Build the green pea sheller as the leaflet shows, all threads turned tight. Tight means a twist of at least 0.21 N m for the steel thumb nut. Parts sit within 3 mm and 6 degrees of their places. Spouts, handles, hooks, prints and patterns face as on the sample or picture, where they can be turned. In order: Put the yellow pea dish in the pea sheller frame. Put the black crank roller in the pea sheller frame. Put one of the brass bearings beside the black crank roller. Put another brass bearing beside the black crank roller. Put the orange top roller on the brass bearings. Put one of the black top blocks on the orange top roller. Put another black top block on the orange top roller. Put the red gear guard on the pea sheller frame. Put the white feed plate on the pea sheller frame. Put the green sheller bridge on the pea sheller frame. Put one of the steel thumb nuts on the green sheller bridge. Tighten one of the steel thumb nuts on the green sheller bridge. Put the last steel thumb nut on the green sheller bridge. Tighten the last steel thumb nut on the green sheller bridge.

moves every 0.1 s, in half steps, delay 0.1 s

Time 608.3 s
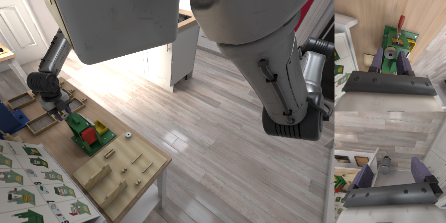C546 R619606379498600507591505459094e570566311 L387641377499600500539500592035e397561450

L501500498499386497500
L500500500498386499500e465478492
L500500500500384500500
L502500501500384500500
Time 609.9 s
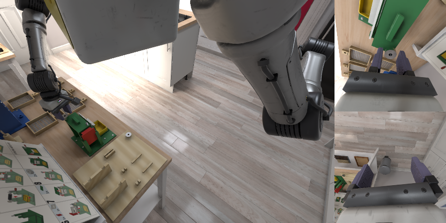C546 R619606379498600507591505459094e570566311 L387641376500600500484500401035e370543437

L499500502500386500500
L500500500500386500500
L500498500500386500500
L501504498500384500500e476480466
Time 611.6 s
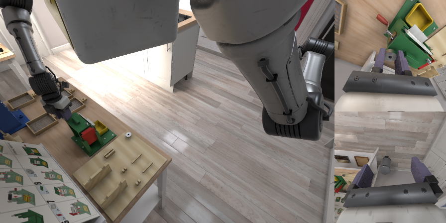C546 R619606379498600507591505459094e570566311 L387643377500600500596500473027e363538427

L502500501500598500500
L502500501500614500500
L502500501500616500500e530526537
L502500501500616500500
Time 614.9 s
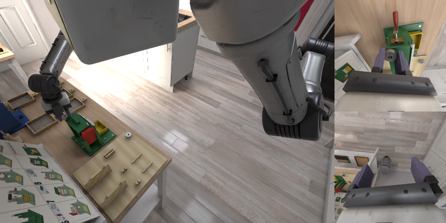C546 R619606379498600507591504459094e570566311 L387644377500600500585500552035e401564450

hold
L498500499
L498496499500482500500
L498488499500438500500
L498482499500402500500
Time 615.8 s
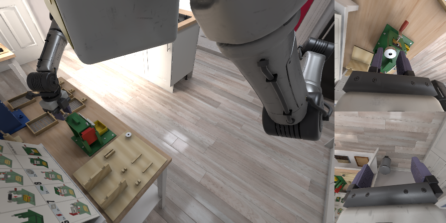C546 R619606379498600507591505459094e570566311 L387641377500600500509500600035e389556449

L500500500501386498500
L500500500501384498500
L498500499500384500500e473482487
L500500500500386500500
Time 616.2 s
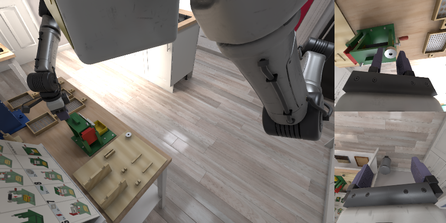C546 R619606379498600507591505459094e570566311 L387641377500600500431500573035e382552446

L502500501500386500500
L500500500500384500500
L500500500500384500500
L501500498500384500500
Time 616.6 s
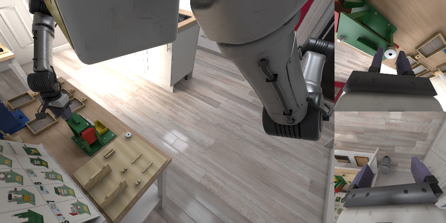C546 R619606379498600507591505459094e570566311 L387641377500600500400500497035e376547442

L500500500501386498500e477484483
L500500500501386498500
L500500500500386500500
L499498497498384499500
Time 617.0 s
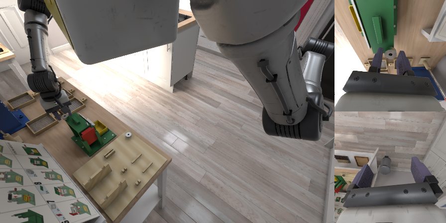C546 R619606379498600507591505459094e570566311 L387641377500600500436500423035e370543438

L500500500500384500500
L500500500500384500500e476480473
L500500500500386500500
L500500500500386500500
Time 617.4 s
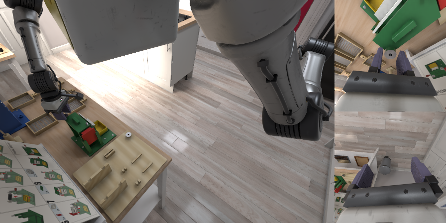C546 R619606379498600507591505459094e570566311 L387641377500600500515500401035e365539432

L498500499500384500500e479480472
L500502500501384498500e492494489
L502512501501386498500e496502486
L502518501500404500465e491498475
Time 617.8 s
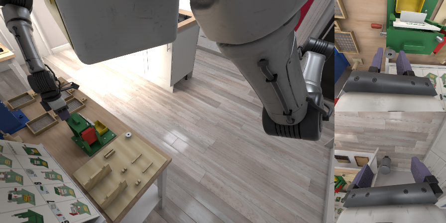C546 R619606379498600507591505459094e570566311 L387642377500600500584500446035e362537427

L498510499500446500500e493496480
L500502500500482500500e497498494
hold
hold
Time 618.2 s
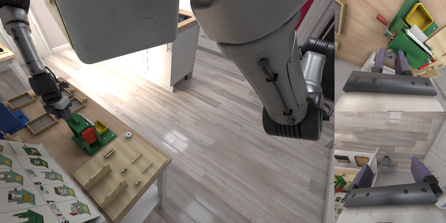C546 R619606379498600507591505459094e570566311 L387644376500600500598500478027e361537424

hold
L502500501500518500500
L502500501500562500500
L502500501500600500500
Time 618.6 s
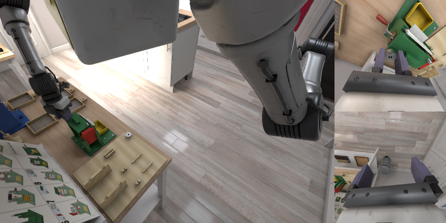C546 R619606379498600507591504459094e570566311 L387644376500600500595500468027e362538426

L502500501500614500500e530526542
L502500501500616500500
L502500501500618500500
L502500501500618500500
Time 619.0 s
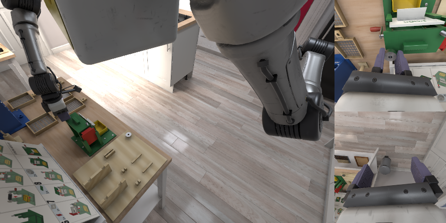C546 R619606379498600507591504459094e570566311 L387644377500600500542500409027e368542434

L503500499500616500500e530524528
L503500499500616500500
L503500499500618500500
L503500499500618500500
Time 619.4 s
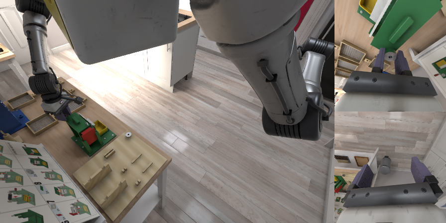C546 R619606379498600507591504459094e570566311 L387644377500600500460500408027e374547439

L503500499500618500500e531522522
L503502499500618500500
L503502499500616500500
L503502499500616500500
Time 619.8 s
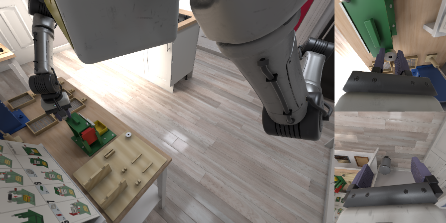C546 R619606379498600507591504459094e570566311 L387644377500600500405500470027e380551443

L501502498500616500500e532524516
L501502498500618500500
L501502498500618500500
L501502498500618500500
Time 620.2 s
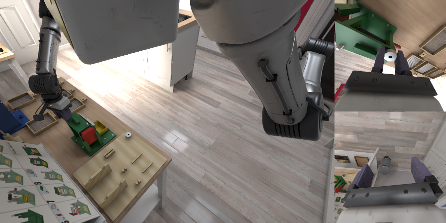C546 R619606379498600507591504459094e570566311 L387644377500600500414500551027e386555447

L501502498500618500500e541526513
L501502498500618500500
L501502498500616500500
L500502500500616500500
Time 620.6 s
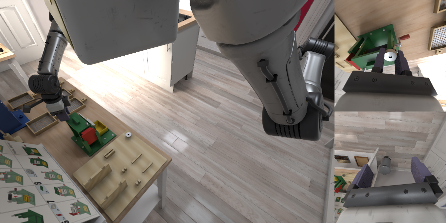C546 R619606379498600507591504459094e570566311 L387644377500600500482500598027e394560449

L500502500500616500500e534520505
L500502500500616500500e517510503
L500502500500616500500e511506501
L500502500500598500500e502500501
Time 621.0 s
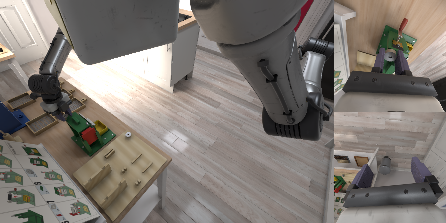C546 R619606379498600507591504459094e570566311 L387644377500600500561500579027e399563450

L500502500500556500500
hold
hold
L502502501500500500510
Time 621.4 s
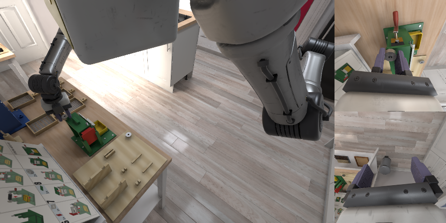C546 R619606379498600507591504459094e570566311 L387644377500600500585500553027e399563450

L502502501500500500508
hold
hold
L500498500500496500500
L498490499500460500500
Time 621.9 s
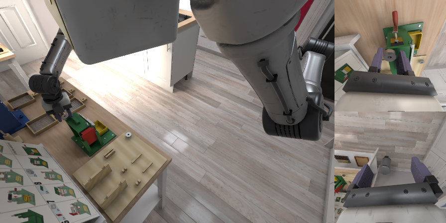C546 R619606379498600507591504459094e570566311 L387644377500600500585500553035e399563450

L498482499500416500500
L497486501500392500500
L500494500500386500500
L500500500500384500500
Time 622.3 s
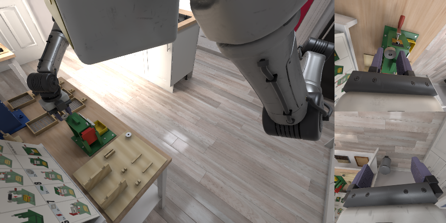C546 R619606379498600507591505459094e570566311 L387642377500600500540500592035e390557449

L500500500500384500500
L500500500500384500500
L500498500498384499500
L500500500501386498500
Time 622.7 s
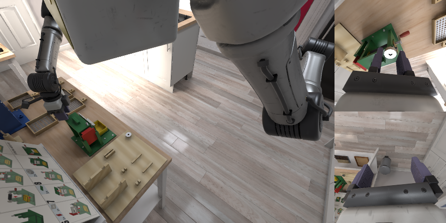C546 R619606379498600507591505459094e570566311 L387642377500600500457500590035e383552446

L500500500500386500500e476484486
L501500498500386500500
L500500500500384500500
L498500499500384500500
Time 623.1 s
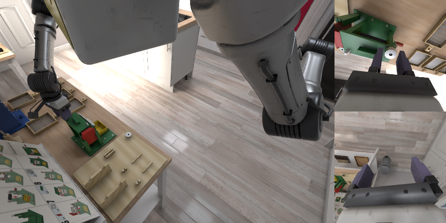C546 R619606379498600507591504459094e570566311 L387642377500600500404500528035e377549443

L500500500500386500500
L500500500500386500500
L500500500500384500500e477482480
L500500500500384500500
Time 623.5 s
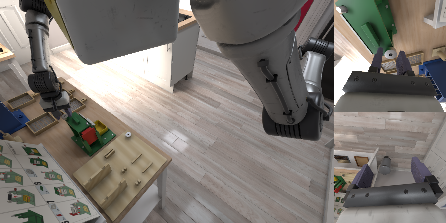C546 R619606379498600507591505459094e570566311 L387642377500600500415500447035e371544438

R500500500 L500500500501386498500
L498498499500386500500
L498498499500386500500e477480476
L502500501500386500500
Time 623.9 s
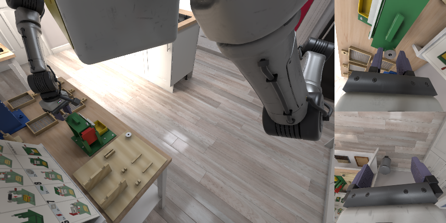C546 R619606379498600507591505459094e570566311 L387642377500600500483500401035e366540433

L502500501500384500500
L498500499500384500500e481482473
L500500500500384500500e492494489
L502508501501386498500e500504496
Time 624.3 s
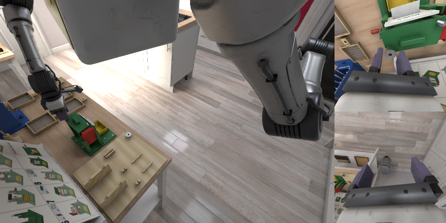C546 R619606379498600507591505459094e570566311 L387642376500600500563500422035e362537428

L500516500500388500465e497504485
L498516499500422500500e496502482
L500506500500468500500e497500489
hold
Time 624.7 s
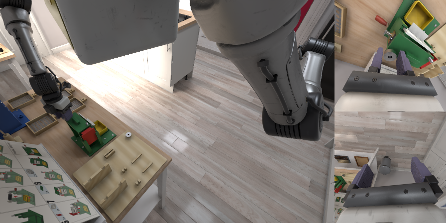C546 R619606379498600507591504459094e570566311 L387644377500600500597500477035e362537425

hold
hold
L500500500500504500500
L501500498500538500500
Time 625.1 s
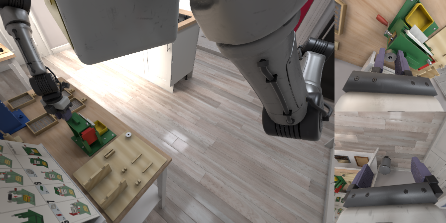C546 R619606379498600507591504459094e570566311 L387644377500600500597500477027e362537425

L501500498500582500500
L501500498500608500500e528524541
L501500498500616500500
L501500498500616500500
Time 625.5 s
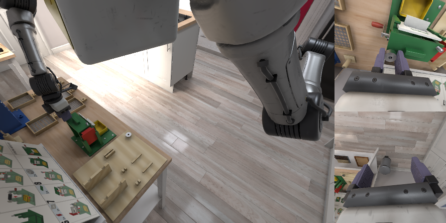C546 R619606379498600507591504459094e570566311 L387644377500600500567500426027e367542432

L500500500500614500500
L500500500500616500500
L500500500500616500500e530524528
L500500500500616500500
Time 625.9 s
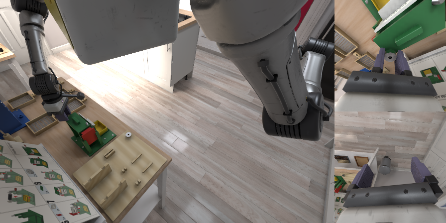C546 R619606379498600507591504459094e570566311 L387644377500600500489500401027e372546438

L500500500500614500500
L500500500500614500500
L500500500500616500500e532522520
L502500501500616500500
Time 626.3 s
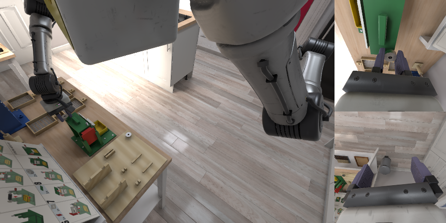C546 R619606379498600507591504459094e570566311 L387644377500600500419500442027e378550442

L502500501500616500500
L502500501500616500500
L502500501500616500500
L502500501501614498500e535524515
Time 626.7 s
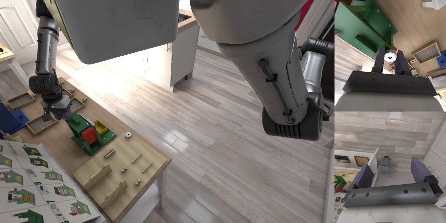C546 R619606379498600507591504459094e570566311 L387644377500600500403500523027e384554446

L502500501501614498500
L502500501500616500500
L502500501500614500500
L503500499500614500500e541526509
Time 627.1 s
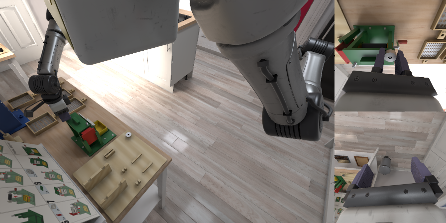C546 R619606379498600507591504459094e570566311 L387644377500600500452500588027e392559448

L503500499500616500500
L503500499500616500500e532518504
L503500499500614500500e518508501
L503500499500614500500e507504499
